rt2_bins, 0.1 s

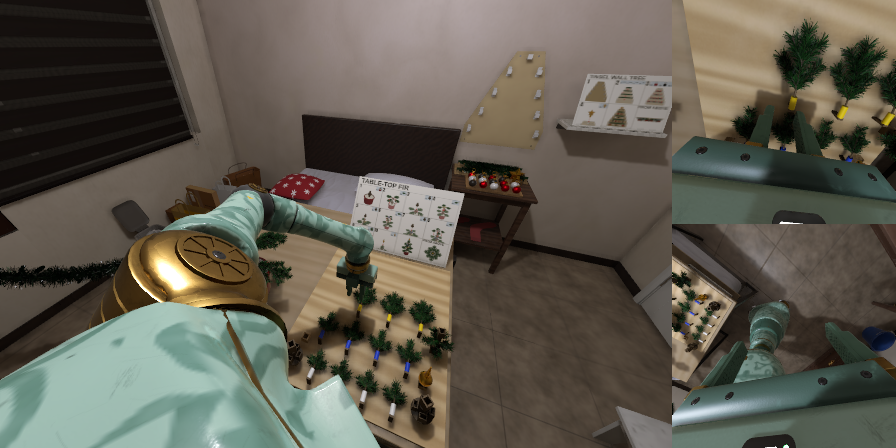R 338 -236 544, 0 0 -100, 0 -100 0, 110. L 386 464 101, 0 -2 -100, 57 -82 1, 28. Base. Head 59 36. Camera 78 75 730, 42 69 -59, 85 -52 0

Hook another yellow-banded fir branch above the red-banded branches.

0 128 128 128 128 128 128 0 130 125 124 128 128 129 189 128 128 128 128 128
